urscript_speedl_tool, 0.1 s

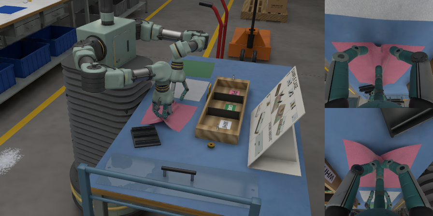R 18 785 1321, 6 98 18, -70 -9 71, 0, tips 0 -6 147, 7 7 147, -5 6 148. L 71 796 1509, -5 98 -18, 97 10 24, 54, tips 0 35 147, 30 -18 147, -31 -18 147. Base. Camera 831, 1 49 87, 100 -1 0

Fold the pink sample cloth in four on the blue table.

speedl(in_tool([0.000, 0.000, 0.000, 0.00, 0.00, 0.00]), a=5) # right
rq_move(236) # right
set_thumb([0.000, 0.000, 0.000]) # right
set_index([0.000, 0.000, 0.000]) # right
set_middle([0.000, 0.000, 0.000]) # right
speedl(in_tool([-0.005, -0.003, 0.013, 0.00, 0.00, 0.00]), a=5) # left
rq_move(158) # left
set_thumb([0.000, 0.000, 0.000]) # left
set_index([0.000, 0.000, 0.000]) # left
set_middle([0.000, 0.000, 0.000]) # left
set_base([0.000, 0.000, 0.00])
